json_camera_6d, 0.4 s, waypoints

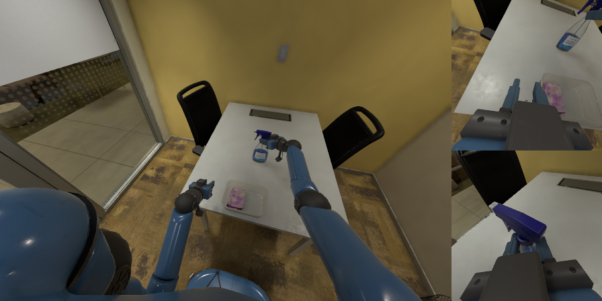R 236 -64 927, -40 -22 89, 89 -32 32, 33. L -84 163 751, 26 -11 96, 96 13 -25, 30. Camera 813, 0 -71 -71
{"right": {"position": [0.236, -0.064, 0.927], "rotation": [-0.213, -0.922, -0.324, 0.892, -0.318, 0.320], "gripper": 0.033}, "left": {"position": [-0.084, 0.163, 0.751], "rotation": [0.094, -0.986, -0.140, 0.960, 0.127, -0.250], "gripper": 0.030}}

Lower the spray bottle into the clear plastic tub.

{"right": {"position": [0.227, -0.075, 0.872], "rotation": [-0.165, -0.935, -0.315, 0.939, -0.247, 0.240], "gripper": 0.026}, "left": {"position": [-0.084, 0.164, 0.750], "rotation": [0.094, -0.986, -0.141, 0.960, 0.127, -0.250], "gripper": 0.030}}
